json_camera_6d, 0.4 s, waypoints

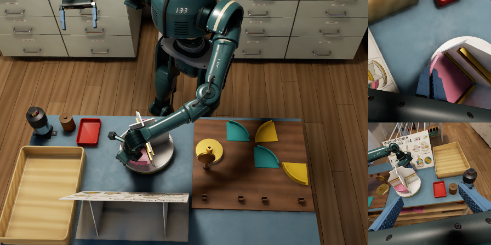R -407 -376 1630, 7 100 -1, -100 7 1, 110. L -223 139 1645, -26 37 89, 62 -65 44, 4. Base. Camera 1527, -2 -57 -82
{"right": {"position": [-0.407, -0.376, 1.630], "rotation": [-0.007, -0.010, -1.000, -0.998, 0.067, 0.006], "gripper": 0.110}, "left": {"position": [-0.223, 0.139, 1.645], "rotation": [-0.741, -0.669, 0.065, 0.622, -0.645, 0.444], "gripper": 0.004}, "base": [0.000, 0.000, 0.000]}

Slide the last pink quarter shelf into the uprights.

{"right": {"position": [-0.407, -0.376, 1.630], "rotation": [-0.007, -0.010, -1.000, -0.998, 0.066, 0.006], "gripper": 0.110}, "left": {"position": [-0.217, 0.128, 1.652], "rotation": [-0.741, -0.669, 0.065, 0.622, -0.645, 0.444], "gripper": 0.000}, "base": [0.000, 0.000, 0.000]}
